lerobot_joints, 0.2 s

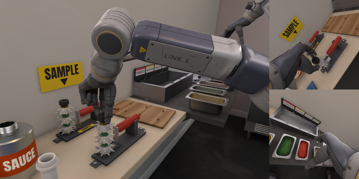R joints -62 89 51 102 -74 -99 -32, 485 -94 1098, 0 0 -100, 100 0 0, 96, tips 15 -12 123, 21 106 124, 4 106 125, -13 107 122, -28 104 102. L joints 80 78 -54 40 83 -80 -54, 436 678 931, 0 0 -100, -99 12 0, 35, tips 15 -22 124, 24 -72 125, 6 -72 125, -9 -40 60, -22 -40 54. Torso joints 520. Base. Camera 60 867 1133, 75 -58 -30, -61 -79 2
{"right_j1.pos": -62.0, "right_j2.pos": 88.6, "right_j3.pos": 50.8, "right_j4.pos": 101.9, "right_j5.pos": -73.7, "right_j6.pos": -98.6, "right_j7.pos": -32.0, "right_grip.pos": 100, "right_thumb_x.pos": 15.0, "right_thumb_y.pos": -12.0, "right_thumb_z.pos": 123.1, "right_index_x.pos": 21.1, "right_index_y.pos": 105.6, "right_index_z.pos": 124.2, "right_middle_x.pos": 4.0, "right_middle_y.pos": 106.3, "right_middle_z.pos": 125.3, "right_ring_x.pos": -12.5, "right_ring_y.pos": 106.7, "right_ring_z.pos": 121.6, "right_little_x.pos": -28.1, "right_little_y.pos": 104.4, "right_little_z.pos": 102.2, "left_j1.pos": 79.7, "left_j2.pos": 77.8, "left_j3.pos": -53.6, "left_j4.pos": 39.8, "left_j5.pos": 83.5, "left_j6.pos": -79.9, "left_j7.pos": -54.2, "left_grip.pos": 37, "left_thumb_x.pos": 15.1, "left_thumb_y.pos": -21.9, "left_thumb_z.pos": 124.3, "left_index_x.pos": 23.9, "left_index_y.pos": -71.9, "left_index_z.pos": 125.2, "left_middle_x.pos": 6.5, "left_middle_y.pos": -72.4, "left_middle_z.pos": 125.4, "left_ring_x.pos": -9.4, "left_ring_y.pos": -39.9, "left_ring_z.pos": 59.8, "left_little_x.pos": -21.7, "left_little_y.pos": -39.9, "left_little_z.pos": 54.4, "t1.pos": 520.5, "forward.pos": 0.0, "left.pos": 0.0, "turn_left.pos": 0.0}

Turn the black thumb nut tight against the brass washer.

{"right_j1.pos": -62.0, "right_j2.pos": 88.6, "right_j3.pos": 50.8, "right_j4.pos": 101.8, "right_j5.pos": -73.7, "right_j6.pos": -98.6, "right_j7.pos": -32.0, "right_grip.pos": 100, "right_thumb_x.pos": 14.9, "right_thumb_y.pos": -12.0, "right_thumb_z.pos": 123.1, "right_index_x.pos": 21.1, "right_index_y.pos": 105.6, "right_index_z.pos": 124.3, "right_middle_x.pos": 3.9, "right_middle_y.pos": 106.3, "right_middle_z.pos": 125.3, "right_ring_x.pos": -12.6, "right_ring_y.pos": 106.7, "right_ring_z.pos": 121.6, "right_little_x.pos": -28.2, "right_little_y.pos": 104.3, "right_little_z.pos": 102.2, "left_j1.pos": 79.7, "left_j2.pos": 77.8, "left_j3.pos": -53.6, "left_j4.pos": 39.8, "left_j5.pos": 83.4, "left_j6.pos": -79.9, "left_j7.pos": -54.1, "left_grip.pos": 39, "left_thumb_x.pos": 15.2, "left_thumb_y.pos": -20.3, "left_thumb_z.pos": 124.3, "left_index_x.pos": 23.8, "left_index_y.pos": -72.9, "left_index_z.pos": 125.2, "left_middle_x.pos": 6.4, "left_middle_y.pos": -73.9, "left_middle_z.pos": 125.4, "left_ring_x.pos": -9.4, "left_ring_y.pos": -38.9, "left_ring_z.pos": 62.8, "left_little_x.pos": -21.5, "left_little_y.pos": -40.5, "left_little_z.pos": 55.5, "t1.pos": 520.5, "forward.pos": -0.1, "left.pos": 0.2, "turn_left.pos": 0.0}
